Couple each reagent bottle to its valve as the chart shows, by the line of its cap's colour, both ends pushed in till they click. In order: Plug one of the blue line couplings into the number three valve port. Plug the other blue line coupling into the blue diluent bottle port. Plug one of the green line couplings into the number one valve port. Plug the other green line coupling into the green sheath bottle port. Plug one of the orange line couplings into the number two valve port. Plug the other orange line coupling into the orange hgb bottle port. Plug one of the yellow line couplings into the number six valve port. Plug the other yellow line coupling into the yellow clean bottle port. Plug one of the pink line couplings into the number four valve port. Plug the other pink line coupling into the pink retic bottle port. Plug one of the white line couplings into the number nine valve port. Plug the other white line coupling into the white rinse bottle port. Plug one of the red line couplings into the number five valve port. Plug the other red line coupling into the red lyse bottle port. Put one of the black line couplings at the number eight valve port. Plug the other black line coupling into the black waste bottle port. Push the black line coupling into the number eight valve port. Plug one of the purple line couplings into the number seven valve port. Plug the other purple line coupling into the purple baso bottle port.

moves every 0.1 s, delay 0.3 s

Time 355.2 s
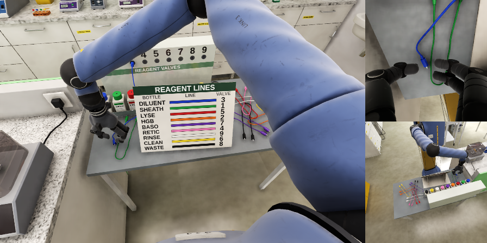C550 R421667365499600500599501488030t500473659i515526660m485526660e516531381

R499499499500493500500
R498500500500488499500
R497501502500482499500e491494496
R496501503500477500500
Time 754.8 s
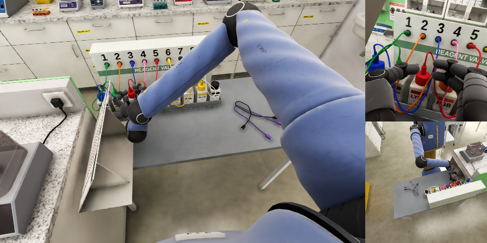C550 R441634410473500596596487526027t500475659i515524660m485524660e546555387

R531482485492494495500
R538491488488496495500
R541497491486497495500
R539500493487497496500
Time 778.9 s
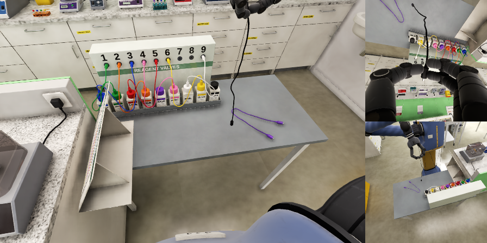C550 R545545385471587539408487462005t500483659i515510660m485513661e665498313

hold
hold
hold
R499498498
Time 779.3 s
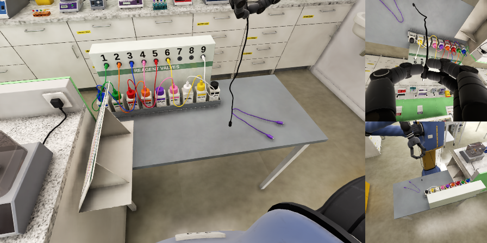C550 R544545385471587539408487462005t500483659i515510660m485513661e665498313

hold
hold
hold
R499501498
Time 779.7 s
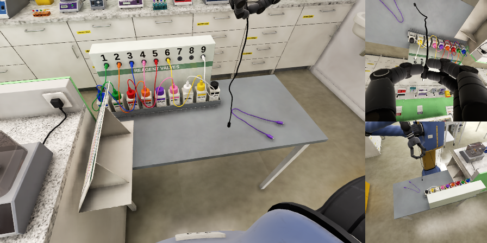C550 R544545385471587539408487462005t500483659i515510660m485513661e665498313

R499505498
R499510498
R499513499
R499514499
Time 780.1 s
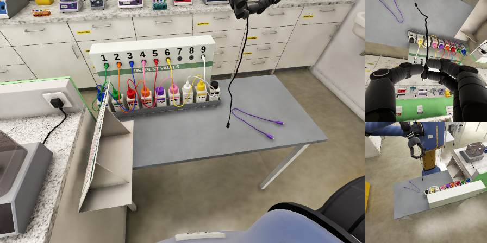C550 R544545385471587539408487462005t500483659i515510660m485513661e665498314

R498512498
R498509498e506508497
R499506498e506507496
R499505498e506507497
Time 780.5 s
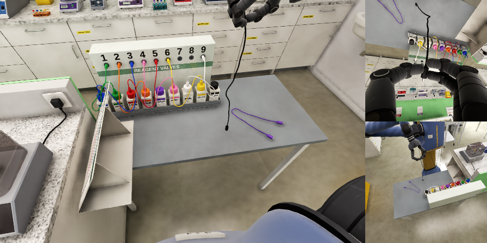C550 R544551385471587539408487462005t500483659i515510660m485513661e666501314

R499504499e505508499
R499504499e506509499
R499505498
R499505498
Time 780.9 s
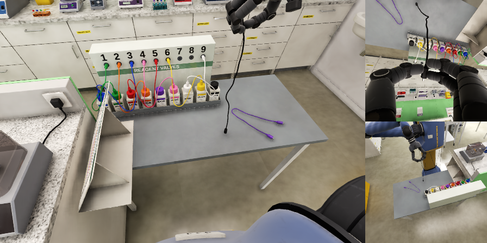C550 R544555385471587539408487462005t500483659i515510660m485513661e667502314

R499505498
R499505498
R499507499
R498511501
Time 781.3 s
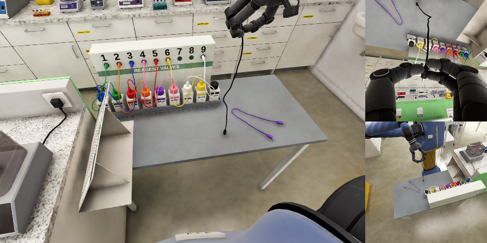C550 R544558385471587539408487462005t500483659i515510660m485512661e667503315

R496515503499500498500
R493520508496500496500
R489523514495501494500e481488521
R486527519493501492500e470477526
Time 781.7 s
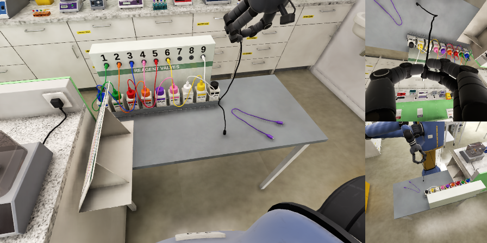C550 R544562385471587539408487462005t500483659i515510660m485512661e667505315

R484528522492501491500t500511494i500492496e461468528
R485528523492502490500t500512493i500491495m500489494e457472531
R486527524492502490500t500513493i500490495m500488494e454481535
R485527524492502490500e452488537
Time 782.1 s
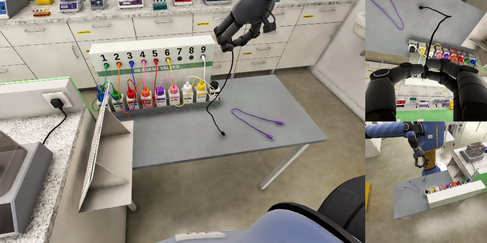C550 R539575393481593530407493464005t500483659i515510660m485512661e652494329

R484527525492502491500e450492537
R482524527493503492500e449497536
R481521529493503492500e447499534
R480518531494502493500e447501531
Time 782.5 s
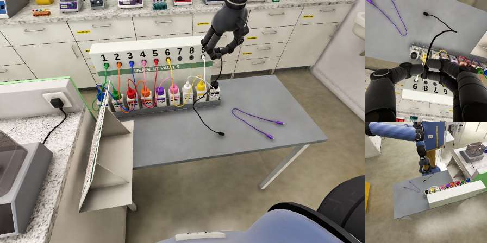C550 R534587402494598519406501467005t500484659i515510660m485512661e636487341

R479516533495502494500e446503530
R480516534495502494500e445506528
R480516533495502494500e443508526
R481517530496502495500e442502519
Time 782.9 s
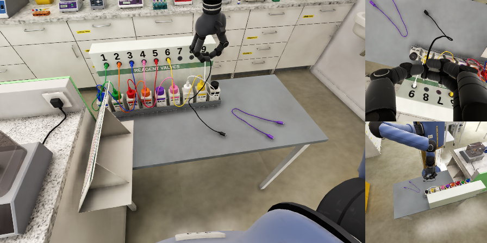C550 R527597416506600506405508470005t500484659i515510660m485512661e612485356

R484518527497502496500t500512493i500491495m500489494e447502515
R489519521499501497500m500488494
R493521515500500498500t500513492i500490494
R497521510
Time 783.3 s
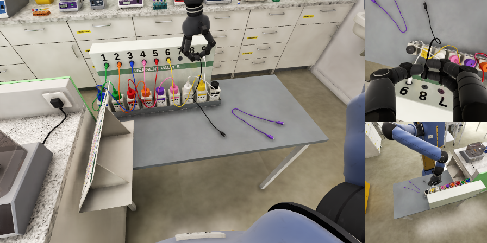C550 R518607432516599496405514472005t500484659i515510660m485512661e581487368

R498518507t500512493i500491495m500489494
R499512504t500510494i500492496m500490495
R498506501t500509495i500493496
hold
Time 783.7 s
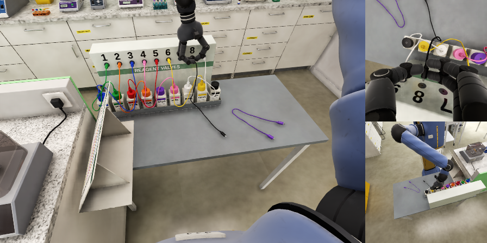C550 R516615439518598494405516473005t500484659i515510660m485513661e575492372

R499499499
Rt500510495
hold
hold
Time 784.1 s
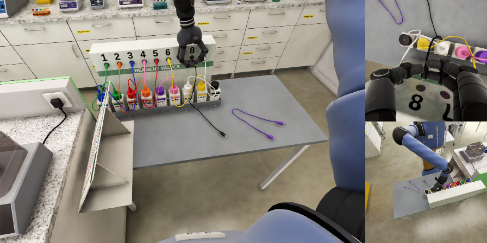C550 R516620440518598494405516473005t500484659i515510660m485513661e574495373

hold
R499497500t500511493i500492495m500489494
R499497503t500513492i500490494m500487493
R499496506t500514492
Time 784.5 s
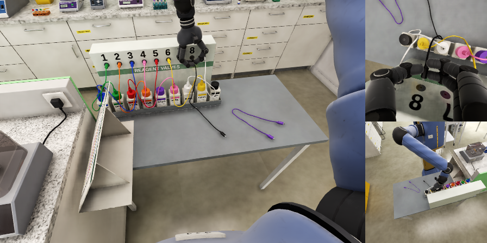C550 R516620440518598495405516473005t500483659i515510660m485512661e574495374

R499496507
R498496506
R499497504
R499498503
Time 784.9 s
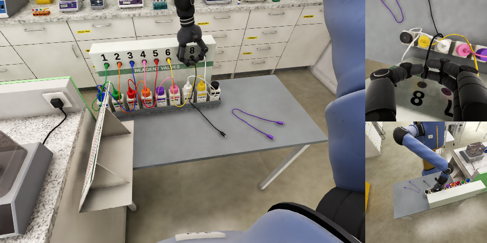C550 R516619443518598495405516473005t500484659i515510660m485512661e573495374

R499499502
R499500501
R500500501
R500501500
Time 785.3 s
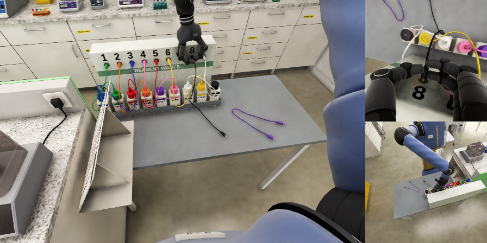C550 R515619445518598495405516473005t500484659i515510660m485512661e571495374

R500501500
R500501499e496503501
R499500499i500489494m500486493
R499499500m500487493
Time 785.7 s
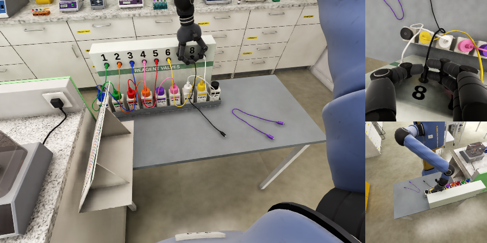C550 R516620446518598495405516473005t500484659i515510660m485512661e571496375

R499497500i500490494
R499497500
R499496502t500515491i500488493m500485492
R498495503t500517489i500487492m500484490
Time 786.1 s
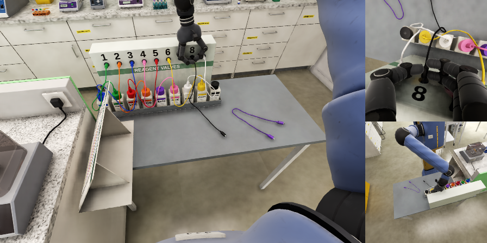C550 R516620446518598495405516473005t500484659i515510660m485513661e570496375

R498496503t500518488i500486491m500482489
R498496504i500485491
R498497504
R498497504t500516490i500487492m500483490
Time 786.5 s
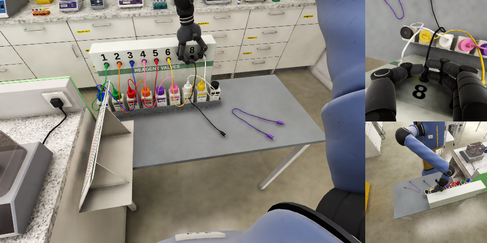C550 R515619447518598494405516473004t500485659i515510660m485513662e569496375

R498498505t500513492i500489494m500485492
R497498507t500511494i500491495m500487493
R497497508
R498497509499496500500
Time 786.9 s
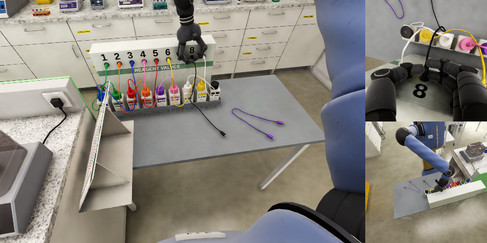C550 R515619448518598495405516473004t500485658i515510660m485513662e569496376

R499497510498492500500
hold
hold
R498498507496496499500t500512493i500489494m500486492
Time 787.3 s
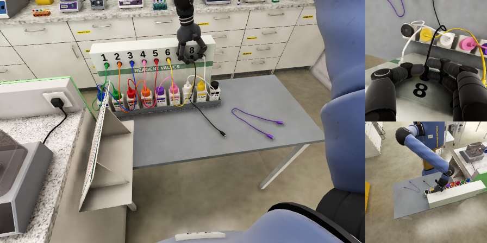C550 R515620449518598497406516470004t500485659i515510661m485513662e569496376

R499498504
R499498503t500513492i500488493m500485491
R499498502
Rt500514491i500487492
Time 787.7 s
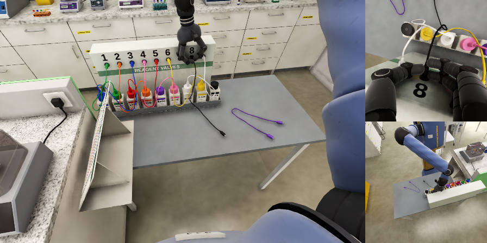C550 R515620449517598498406516469004t500485659i515510661m485513663e570496376

Rm500484491
hold
Rt500515490i500486492m500483490
hold
Rt500510493i500492494m500489492
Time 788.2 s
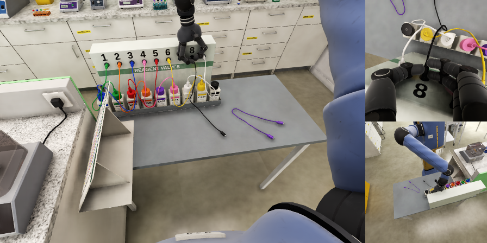C550 R516619449517598498406516469004t500485659i515510661m485513662e571496375

Rt500501498i500502498m500499496
Rt500494500i500509499m500506497
Rt500492501i500510500m500507498
Rt500491501i500510500m500507499
Ri500504500m500504500
Rt500493500i500501500
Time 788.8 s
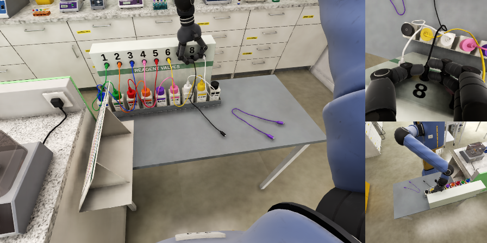C550 R516620448517598498406516469009t500484658i515515660m485516660e571496375

hold
Rt500494500m500499500
R501496503
R501496501t500495501
R502496499
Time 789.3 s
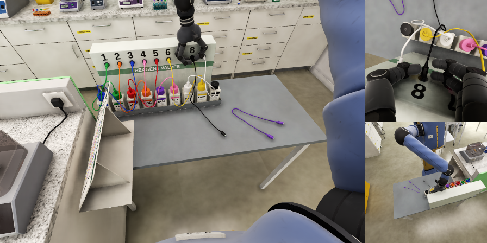C550 R515620448517598498406516469020t500478658i515521660m485521660e571496375

R502495494
R502493489
R502487484t500499501e501492497
R502481483t500503500e504488494
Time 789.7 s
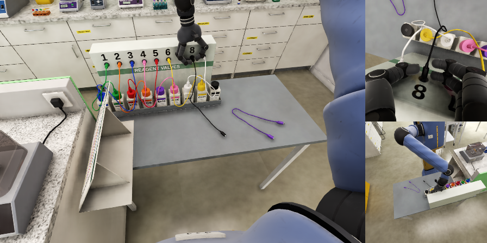C550 R516620447518598497407516468023t500475659i515521660m485520660e571496375

R502475484499498500500t500504500e505487493
R503473485498495500500
R504479485497490501500
R506490484497484502500
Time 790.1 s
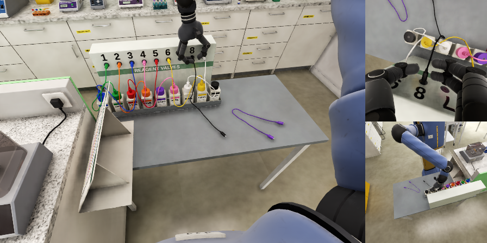C550 R517614441518598496407515466023t500475659i515521660m485520660e574491372

R509501483496477502500
R509508481496472502500e512496495
R509512480495470502500
R509511480495469502500
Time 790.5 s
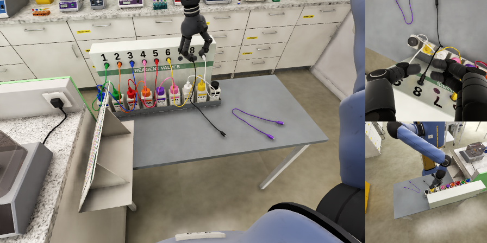C550 R519607435516599496416512447020t500477659i515521660m485520660e580485368

R510512480496469502500e520508500
R510513480496470502500e524514501
R510513480495470503500e522514501
R510513481495469503500e527519501
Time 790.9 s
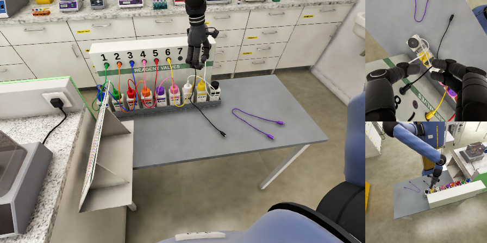C550 R524613427515599497449505414020t500477659i515521660m485520660e587482365

R509512481496469503500e527517500
R510513480496469502500
R509512480496469502500e520513499
R509512480496469503500e526520499
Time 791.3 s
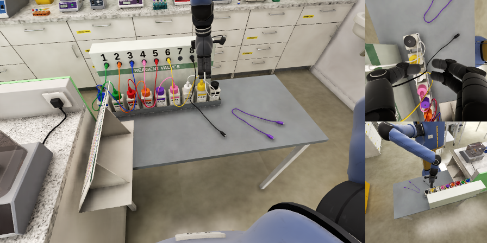C550 R528619418513599497495498400020t500477659i515521660m485520660e598488364

R511513480496470503500
R511513481497470503500
R509512480497469503500e524521498
R509512480497469503500e524523498
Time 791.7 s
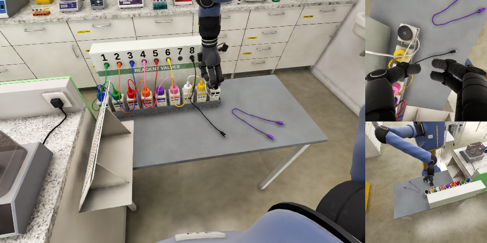C550 R533627409510599497547493412020t500477659i515521660m485520660e610494362

R510513481497470502500
R510513481497469502500e521517496
R509513480497469503500e524525496
R510513480498469503500
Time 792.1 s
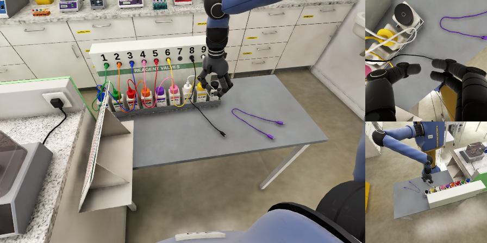C550 R537632402507600497579492440020t500477659i515521660m485520660e618500361

R511513480498469502500
R510512480498469502500
R509513480498469503500e522523494
R509513481499469503500e524525493
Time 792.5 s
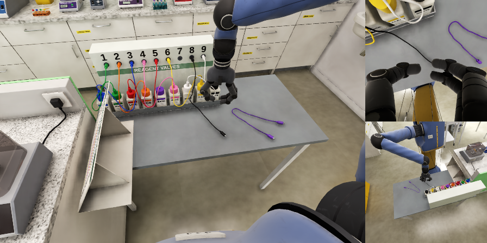C550 R542639393505600496599495484020t500477659i515521660m485520660e626507358

R511514480500469502500
R510513480500469502500
R509515481499472502500
R507518483499476502500e520528493
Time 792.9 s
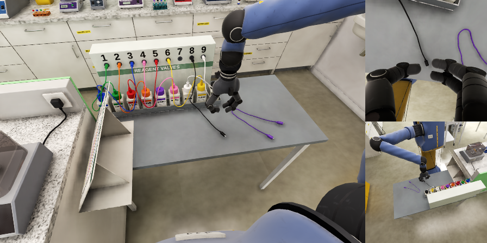C550 R546646385503600496595498532020t500477659i515521660m485520660e635514355

R505522488500483502500
R504526492500489501500
R501526495e503523503
R499523497500499500500e505528502
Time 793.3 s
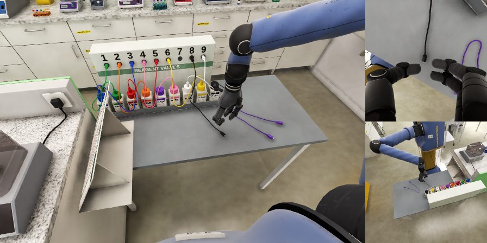C550 R550655377501600497573502569020t500477659i515521660m485520660e643524352

R500516498e506522500
R500509498e505511499
R499503499
R499500499
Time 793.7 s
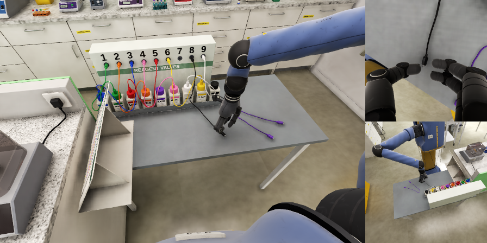C550 R551665376501600496569502572020t500477659i515521660m485520660e643531354

hold
hold
R498501499501501501500t500495500i500505500m500505501
R497504500501502501500
R497509501502503500500t500496500
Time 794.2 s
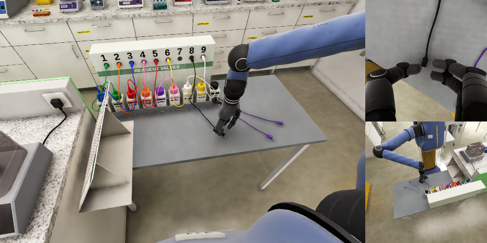C550 R551667376501600496569502572020t500477659i515521660m485520660e643534354

R496513501503504500500
R496514500m500501500
R497513499501502501500
R499510499
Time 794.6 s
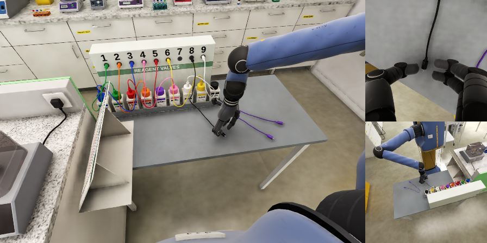C550 R550670377500600498571501570029t500473659i515525660m485524660e643536355

R500508499e504512498
R499504499e503514498
R499502499e503511498
Re503507498
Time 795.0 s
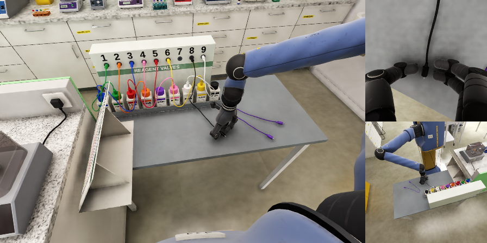C550 R549676377500600500574501567030t500473659i515526660m485525660e642540356

hold
hold
Rm500501501
R500500499500499500500t500504500i500496501m500497501
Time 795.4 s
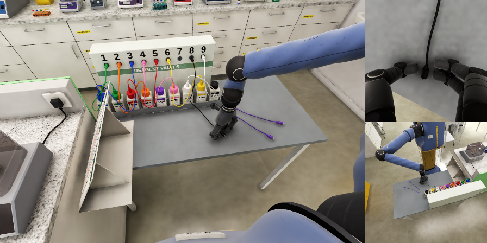C550 R549677377500600500574500567030t500473659i515525660m485525660e643544356

R502500500500497500500t500505500m500496500
R503499500500495500500i500495500m500495500
R502499499t500503500i500495500m500495500
R501499499t500503500i500495500m500495500
Ri500495500m500496500
